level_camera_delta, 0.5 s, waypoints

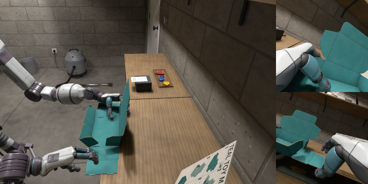R -211 663 528, 56 77 31, 79 -60 6, 79, tips 21 8 153, 30 108 155, 6 108 154. L -89 671 896, 44 38 -82, -89 30 -34, 57, tips 22 5 153, 29 -64 153, 6 -80 154. Base. Camera 1568, 1 51 86, 100 -1 0

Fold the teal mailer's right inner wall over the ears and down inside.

R535500500498503490500t500500500i500500500m500501500 L501517499505501496505t467506491i500501500m500500500 B500500500
